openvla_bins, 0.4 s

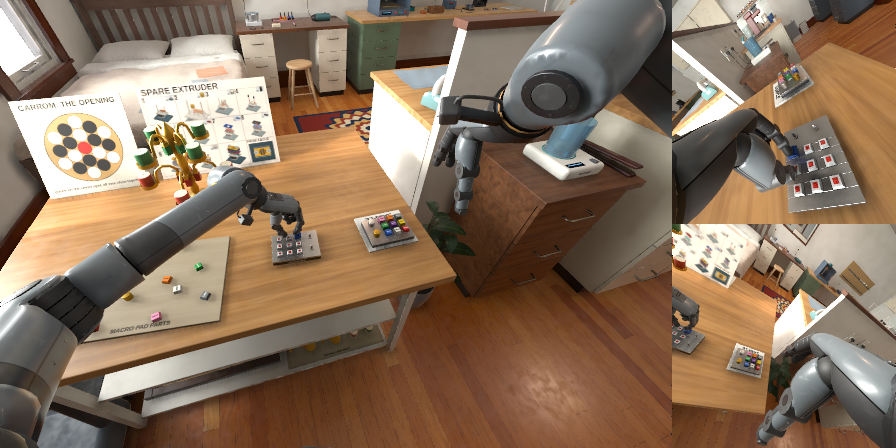R 183 -69 434, 0 70 72, 7 -72 69, 96, tips 17 -13 122, 29 106 124, 6 107 125, -18 107 121. L -125 18 761, 4 70 72, -89 35 -29, 6, tips 17 -28 124, 25 -58 123, 6 -44 75, -13 -40 67. Camera 1406, 0 -70 -72

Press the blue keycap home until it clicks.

128 128 128 128 128 128 255 128 128 128 128 128 128 128 128 128 128 128 128 127 128 128 128 128 128 35 128 128 128 128 124 129 128 128 128 128 128 128
